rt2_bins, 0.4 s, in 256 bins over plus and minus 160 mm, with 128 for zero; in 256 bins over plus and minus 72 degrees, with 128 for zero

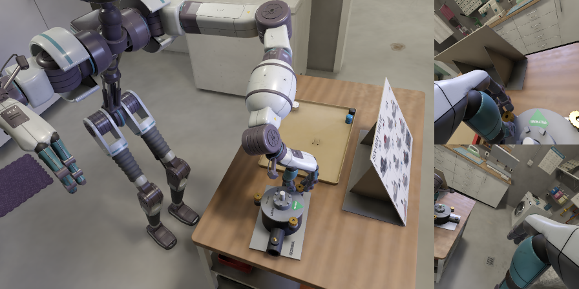R 496 -455 1293, 0 0 -100, 100 0 0, 119, tips 21 -14 152, 30 130 154, 6 130 155. L 812 56 920, 0 1 -100, -62 -78 0, 20, tips 21 -35 153, 34 -76 155, 9 -75 154. Base. Camera 1124 -569 1795, -52 49 -69, 76 64 -12

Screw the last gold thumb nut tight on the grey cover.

0 128 128 128 128 128 128 0 128 128 128 128 128 128 128 128 128 127 127 128 128 128 53 254 128 121 126 127 132 127 127 131 127 128 128 128
